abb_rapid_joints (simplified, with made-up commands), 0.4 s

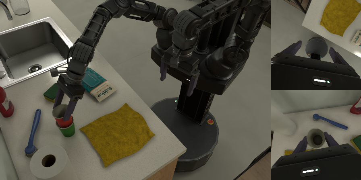R joints 13 51 40 63 -71 57 41, 773 -184 149, 54 -7 -84, -12 -99 0, 65. L joints -70 14 -55 96 -8 81 18, 446 125 256, 0 0 -100, 0 -100 0, 110. Torso joints 595. Camera 1019 411 917, -51 -43 -74, -65 76 0
T_ROB_R: MoveAbsJ [13.5,51.2,40.4,63.4,-71.1,57.1,41.0], v10, fine, tool0;
T_ROB_R: g_MoveTo 64.9;
T_ROB_L: MoveAbsJ [-70.3,14.4,-54.6,96.3,-7.7,80.8,17.6], v10, fine, tool0;
T_ROB_L: g_MoveTo 110.0;
Set_torso [595.2];

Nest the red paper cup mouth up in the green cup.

T_ROB_R: MoveAbsJ [14.9,52.7,39.2,66.5,-73.5,53.4,44.2], v100, fine, tool0;
T_ROB_R: g_MoveTo 63.7;
T_ROB_L: MoveAbsJ [-70.3,14.4,-54.6,96.4,-7.7,80.7,17.6], v10, fine, tool0;
